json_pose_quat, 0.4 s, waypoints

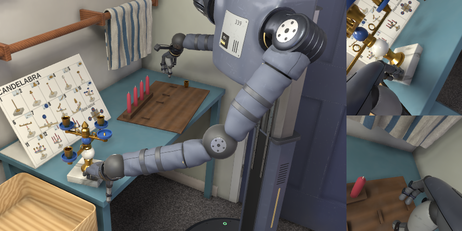R 40 -667 136, 0 1 -100, -3 -100 -1, 40, tips 15 19 124, 24 74 125, 6 74 126, -10 40 66, -21 39 59. L 533 -66 32, 12 -16 -98, -11 98 -17, 96, tips 15 12 123, 21 -106 124, 4 -106 126, -13 -107 122, -28 -104 102. Base. Camera 735 935 882, -36 -79 -49, -91 40 3
{"right": {"position": [0.040, -0.667, 0.136], "rotation": [0.003, -1.000, 0.016, -0.002], "gripper": 0.040, "thumb": [0.015, 0.019, 0.124], "index": [0.024, 0.074, 0.125], "middle": [0.006, 0.074, 0.126], "ring": [-0.010, 0.040, 0.066], "little": [-0.021, 0.039, 0.059]}, "left": {"position": [0.533, -0.066, 0.032], "rotation": [0.054, -0.057, 0.993, -0.082], "gripper": 0.096, "thumb": [0.015, 0.012, 0.123], "index": [0.021, -0.106, 0.124], "middle": [0.004, -0.106, 0.126], "ring": [-0.013, -0.107, 0.122], "little": [-0.028, -0.104, 0.102]}, "base": [0.000, 0.000, 0.000]}

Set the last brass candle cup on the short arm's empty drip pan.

{"right": {"position": [-0.064, -0.712, 0.099], "rotation": [0.001, -0.991, 0.134, 0.002], "middle": [0.005, 0.073, 0.126], "little": [-0.021, 0.040, 0.059]}, "left": {"position": [0.533, -0.066, 0.029], "rotation": [0.052, -0.057, 0.994, -0.076], "index": [0.021, -0.105, 0.124], "middle": [0.004, -0.104, 0.126]}}
